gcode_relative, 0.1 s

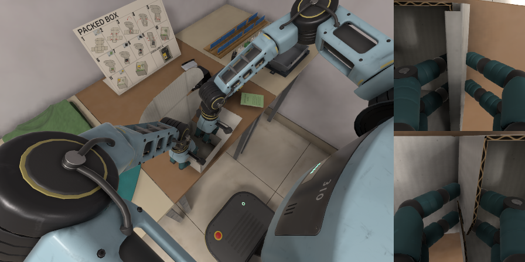R 430 -75 29, -1 10 -99, -11 99 10, 0, tips 18 -5 130, 19 9 128, -19 7 128, -19 -7 128. L 418 46 45, 1 -12 -99, -11 99 -12, 4, tips 19 13 129, 19 -7 128, -19 -8 128, -19 12 129. Base. Camera 209 185 654, 37 -35 -86, -72 -70 -2

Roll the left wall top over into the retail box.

T1 G91 G1 X0.4 Y7.2 Z0.2 A0.0 B0.0 C-0.9 S0.0
T2 G91 G1 X2.9 Y7.6 Z0.4 A-0.3 B-0.4 C-1.4 S0.0
